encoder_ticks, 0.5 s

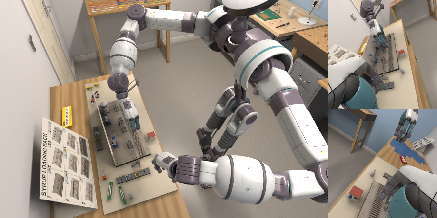R joints 106 35 -111 101 117 -40 -42, 608 23 1000, -4 1 -100, -3 100 2, 44, tips 21 26 153, 30 90 154, 6 90 154. L joints 39 79 -26 112 105 -66 -43, 541 400 1082, 0 0 -100, -42 91 0, 51, tips 22 -22 153, 30 -93 155, 6 -94 155. Torso joints 543. Base. Camera 687 809 1958, -21 -64 -74, -95 31 -1
3252,2447,786,3195,3380,1592,1565,44,21,26,153,30,90,154,6,90,154,2488,2948,1758,3323,3247,1297,1559,51,22,-22,153,30,-93,155,6,-94,155,543,0,0,2048

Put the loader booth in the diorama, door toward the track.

3186,2357,862,3097,3467,1342,1185,44,22,26,154,30,90,155,6,90,155,2488,2949,1759,3323,3249,1298,1558,51,22,-22,153,30,-93,155,6,-94,155,542,0,0,2048
